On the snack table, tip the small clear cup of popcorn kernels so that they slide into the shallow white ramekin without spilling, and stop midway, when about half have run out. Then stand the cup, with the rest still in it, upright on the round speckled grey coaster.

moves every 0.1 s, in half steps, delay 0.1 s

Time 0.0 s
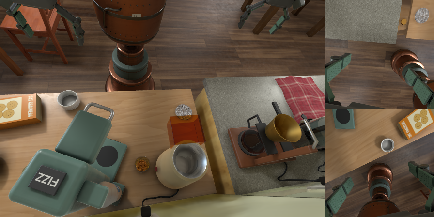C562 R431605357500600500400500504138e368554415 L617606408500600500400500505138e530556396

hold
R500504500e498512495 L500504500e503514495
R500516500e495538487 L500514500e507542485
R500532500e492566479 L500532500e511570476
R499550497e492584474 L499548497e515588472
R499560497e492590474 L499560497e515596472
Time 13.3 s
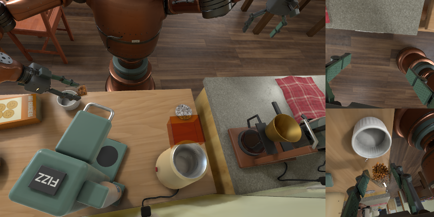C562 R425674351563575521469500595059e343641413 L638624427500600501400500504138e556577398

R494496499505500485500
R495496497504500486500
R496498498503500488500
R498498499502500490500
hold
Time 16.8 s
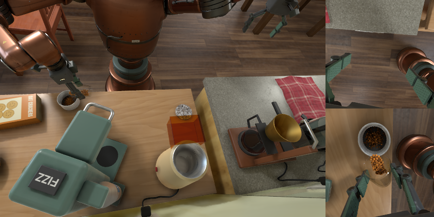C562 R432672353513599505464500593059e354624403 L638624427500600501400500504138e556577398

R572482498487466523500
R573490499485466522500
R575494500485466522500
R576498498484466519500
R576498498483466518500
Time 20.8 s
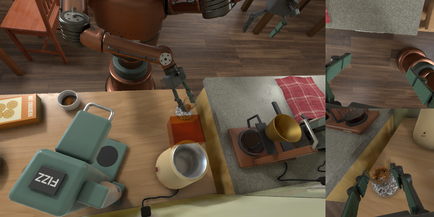C562 R559676349557564449433500426059e435618385 L638624427500600501400500504138e556577398

hold
hold
R498496499
hold
hold
hold
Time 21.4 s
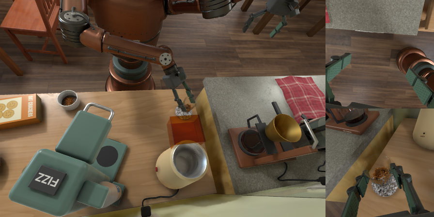C562 R558676348557564449433500426059e435618385 L638624427500600501400500504138e556577398

R499508502
R498516504
R498526504
R496528503
R497528501
R497524501
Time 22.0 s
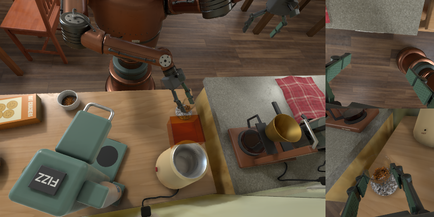C562 R558680349557564449433500426059e435620385 L638624427500600501400500504138e556577398

R499516502
R499508502
hold
R500500500
hold
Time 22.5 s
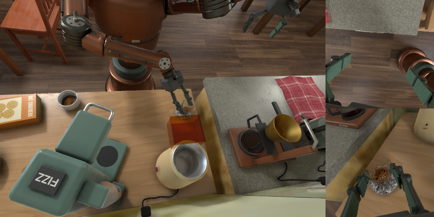C562 R558684349557564449433500426059e435622385 L638624427500600501400500504138e556577398

hold
hold
R499498502500500500521
hold
hold
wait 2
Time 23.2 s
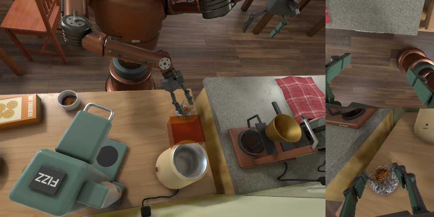C562 R558684349557564449433500426074e435622385 L638624427500600501400500504138e556577398

hold
R497498501500500500514
R493492506
R485482513
R470464526e467480496
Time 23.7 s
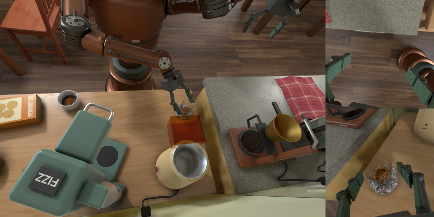C562 R557683350557564449433500426094e434621385 L638624427500600501400500504138e556577398

R456446537
R448432546
R447422548
R455428541
R465436532
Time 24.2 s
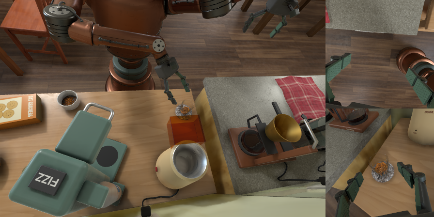C562 R548669358557564449433500426094e425613384 L638624427500600501400500504138e556577398

R475456521
R484470515
R492486507
hold
hold
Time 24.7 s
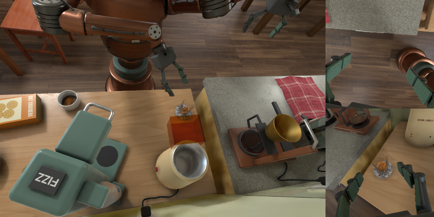C562 R543661362557564449433500426094e420606385 L638624427500600501400500504138e556577398

hold
hold
hold
hold
hold
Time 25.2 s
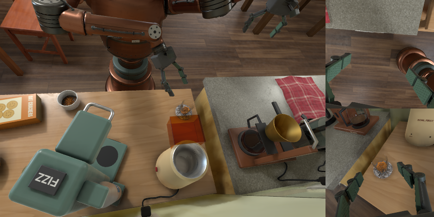C562 R543661362557564449433500426094e420606386 L638624427500600501400500504138e556577398

hold
hold
hold
hold
hold
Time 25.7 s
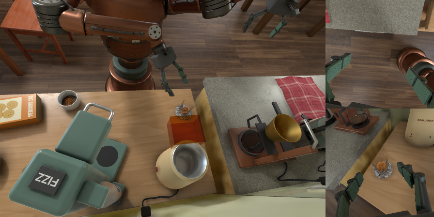C562 R543661362557564449433500426094e420606386 L638624427500600501400500504138e556577398

done
